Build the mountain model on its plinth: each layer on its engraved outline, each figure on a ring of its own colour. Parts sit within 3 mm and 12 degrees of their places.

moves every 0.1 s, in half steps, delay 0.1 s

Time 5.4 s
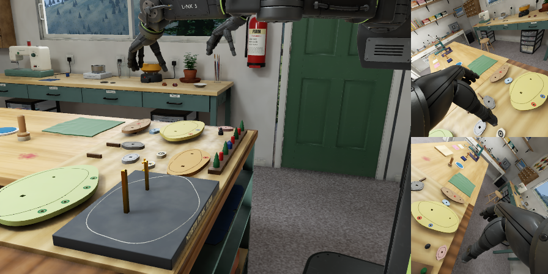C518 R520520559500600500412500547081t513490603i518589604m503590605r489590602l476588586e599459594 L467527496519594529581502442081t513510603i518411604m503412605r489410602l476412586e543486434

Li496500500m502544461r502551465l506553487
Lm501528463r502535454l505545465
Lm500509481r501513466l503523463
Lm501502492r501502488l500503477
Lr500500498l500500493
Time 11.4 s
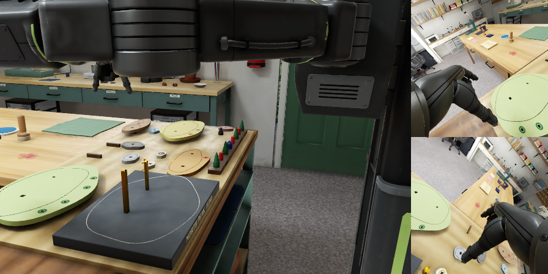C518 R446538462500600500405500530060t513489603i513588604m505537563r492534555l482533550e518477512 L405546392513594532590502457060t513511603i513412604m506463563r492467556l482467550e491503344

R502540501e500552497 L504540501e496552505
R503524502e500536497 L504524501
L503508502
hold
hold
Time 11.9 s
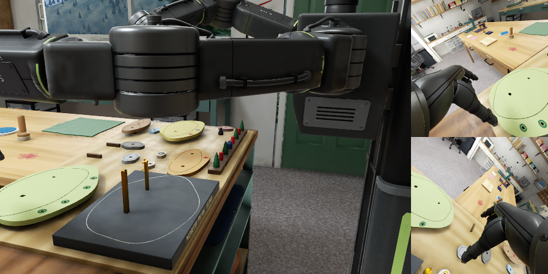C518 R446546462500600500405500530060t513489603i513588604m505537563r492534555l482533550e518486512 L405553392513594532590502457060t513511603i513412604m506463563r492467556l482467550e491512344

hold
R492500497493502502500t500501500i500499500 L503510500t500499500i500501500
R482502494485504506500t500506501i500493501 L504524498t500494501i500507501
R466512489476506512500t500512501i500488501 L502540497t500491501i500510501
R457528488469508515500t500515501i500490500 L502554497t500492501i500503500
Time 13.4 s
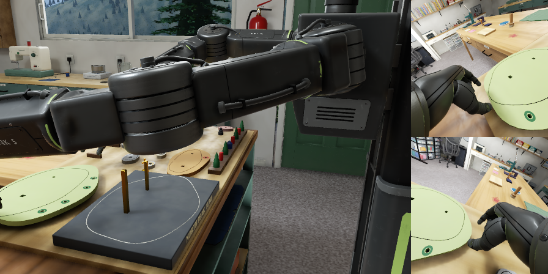C518 R431576457486594469408499539023t513515604i513562605m505537562r492534555l482533550e513510511 L405577389513594532590502457032t513491605i513429606m505463562r492466555l482467550e491522345

Rr500500501l500500501
Rm500500501l500500501
hold
hold
R503498500t500499500
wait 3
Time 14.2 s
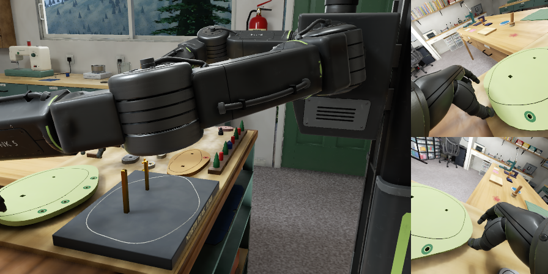C518 R432577457486594469408499539024t513514605i513565606m505537562r492534556l482533550e513511511 L405577390513594532591502458043t513498605i513423606m505463563r492467556l482467550e491523345

hold
hold
hold
R505498504
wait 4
R502514501499500502500 L504514498
R502530504e496516489 L504528498499502502500
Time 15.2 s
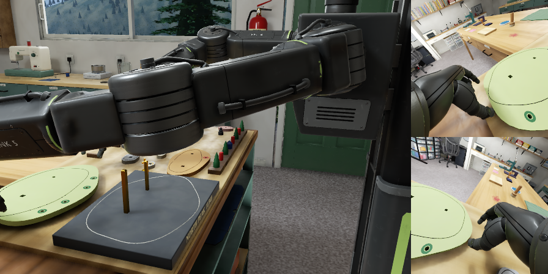C518 R432577457486594469408499539024t513514605i513565606m505537562r492534556l482533550e513511511 L405577390513594532591502458043t513498605i513423606m505463563r492467556l482467550e491523345

R503538502e497522490 L504538498e492514514
R503536502 L503534500
R503530502 L503530500
R503524502 L504522501
R503516500 L505514504
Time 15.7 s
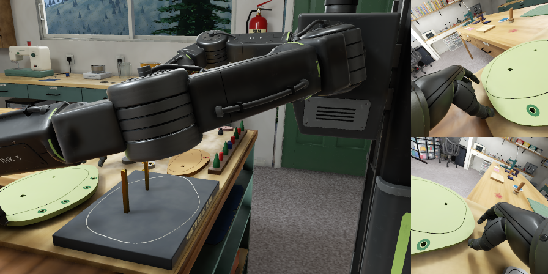C518 R432584458485594469408498539024t513514605i513565606m505537562r492534556l482533550e512515510 L405584389513594532590502457043t513498605i513423606m505463563r492467556l482467550e490525347

R502506497 L504504505
R501500496 L505500506
R499498494 L506498509
R499498492 L507498510
R498498489 L509498514
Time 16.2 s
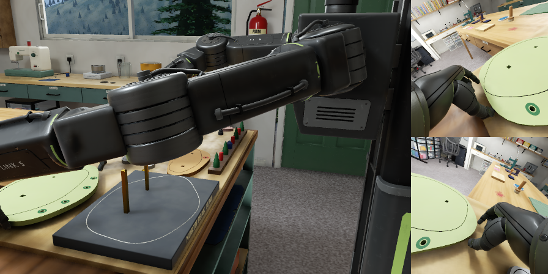C518 R431586457485594469408498539024t513514605i513565606m505537562r492534556l482533550e512517509 L406586390513594531590502457043t513498605i513423606m505463563r492467556l482467550e490526347

R498498486 L510498517t500499500m500500499
R498498486 L508496519r500500499l501500499
R500498487i500498500 L508498516
R500500490499500502500 Lm500500499
R502500491t504503500r500500499 L506498512
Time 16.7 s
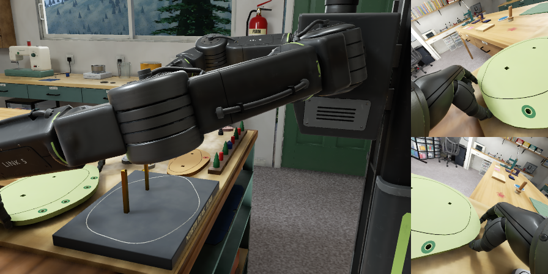C518 R430586455485594469408498539027t509513604i511567605m505537562r492534556l482533550e512517507 L406586392512594531591502458043t508498604i510422605m505463562r492467555l482467550e490526347

Rt505503500i502497500m500500499
Rl500500499
Ri502497500r500500499
R502490494 L507490510
R503474492 L507474510
R509448492 L511448508
R518420489 L521418506
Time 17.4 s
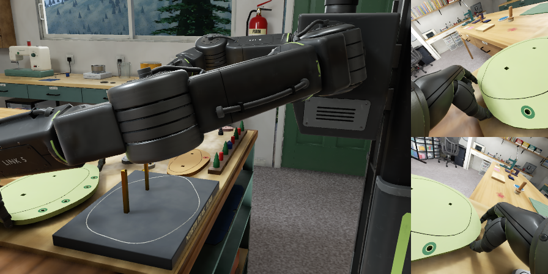C518 R430585455485594469408498540028t507512604i511568605m505537561r492534554l482533549e512517507 L406585392513594531591502458043t508498604i510422605m505463561r492467555l482467549e491525346

R535402483e507430518 L540400500
R554394478 L560394493
R576402472 L582404486
R595418466 L599418481501502498500
R607436463e517444520 L614436478
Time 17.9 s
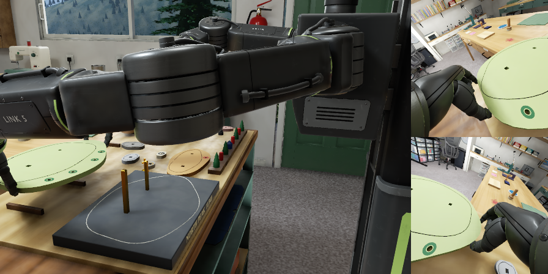C518 R438566452484594469408497540028t507512604i511568605m505537561r492534554l482533549e514503513 L414567389512594531591502458043t508498604i510422605m505463561r492467555l482467549e498516335

R617454460e515452514 L621452475
R623468459e512460507 L627468473
R625480459e509468502 L630480472
R621486461 L627488473
R616492462e499480484 L621492475
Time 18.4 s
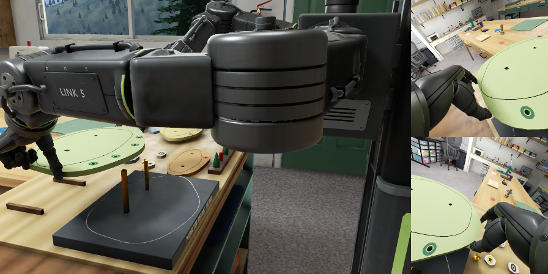C518 R462557445484594469408497540028t507512604i511569605m505537561r492534554l482533549e517493517 L439557382512594531591502459043t507498604i510422605m505463561r492467555l482467549e519513320

R605496463e500464470 L611496478
R591498468e501456461 L596498482
R575498473e503454460 L578500488
R556498479e503462465 L560500493e550508490
R535498486e503472472 L543498499
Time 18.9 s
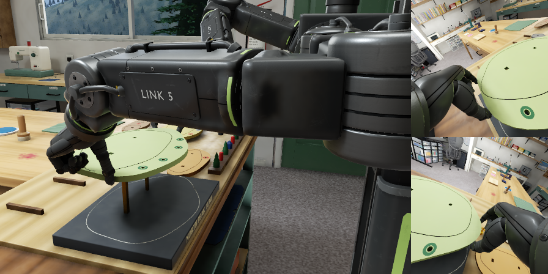C518 R484556439484594469408497540028t506512604i511569605m505537561r492534554l482533549e518486512 L460557376512594531591502459043t507498604i510422605m505463561r492467555l482467549e539513312

R519498492500498500500 L525498503
hold
hold
hold
hold
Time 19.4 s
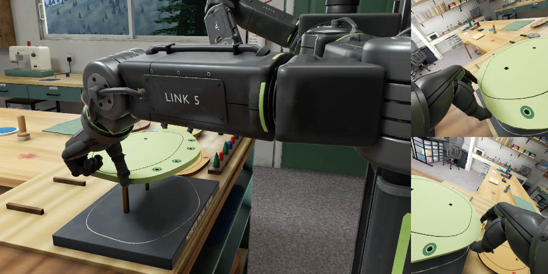C518 R488556437485594469408498539029t506512604i511569605m505537561r492534554l482533549e519482509 L465557375513594531591502459043t507498604i510421605m505463561r492467555l482467549e544514312

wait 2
R499508494498498499500 L505506506498500499500
R498520493497498498500 L505516506
R498526493 L505522506
R499524494497498500500 L505522506
R501524496 L507524508
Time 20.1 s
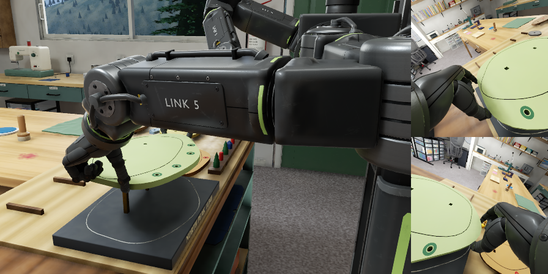C518 R488559437486594469408499539029t506512604i511569605m505537561r492534554l482533549e518484509 L465560374513594530591501459043t507498604i510421605m505463561r492467555l482467549e544514312

R502526494 L507528508
R502528494 L506528509
R502530494 L504530508
R501536496e488522486 L504536508
R501542496 L504544508
